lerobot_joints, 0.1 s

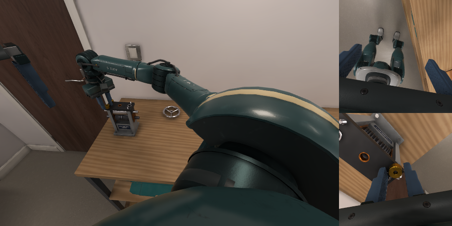R joints 81 33 -73 56 -104 96 -159, 606 -290 194, 1 -1 -100, -1 100 -1, 28. L joints 129 9 -90 88 -52 97 -98, 351 -32 445, 0 0 -100, 0 -100 0, 110. Torso joints 496. Base. Head -54 41. Camera 78 -68 572, 44 -61 -66, -81 -58 0
{"right_j1.pos": 81.3, "right_j2.pos": 32.7, "right_j3.pos": -73.0, "right_j4.pos": 56.1, "right_j5.pos": -103.5, "right_j6.pos": 95.7, "right_j7.pos": -158.9, "right_grip.pos": 26, "left_j1.pos": 128.7, "left_j2.pos": 9.2, "left_j3.pos": -89.9, "left_j4.pos": 88.3, "left_j5.pos": -51.8, "left_j6.pos": 96.9, "left_j7.pos": -98.5, "left_grip.pos": 100, "t1.pos": 496.1, "forward.pos": 0.0, "left.pos": 0.0, "turn_left.pos": 0.0, "pan.pos": -54.3, "tilt.pos": 41.3}

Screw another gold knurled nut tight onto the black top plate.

{"right_j1.pos": 81.0, "right_j2.pos": 32.5, "right_j3.pos": -72.4, "right_j4.pos": 55.9, "right_j5.pos": -104.0, "right_j6.pos": 96.0, "right_j7.pos": -145.5, "right_grip.pos": 9, "left_j1.pos": 128.7, "left_j2.pos": 9.3, "left_j3.pos": -89.9, "left_j4.pos": 88.3, "left_j5.pos": -51.8, "left_j6.pos": 96.9, "left_j7.pos": -98.5, "left_grip.pos": 100, "t1.pos": 496.1, "forward.pos": 0.0, "left.pos": 0.0, "turn_left.pos": 0.0, "pan.pos": -54.2, "tilt.pos": 41.3}
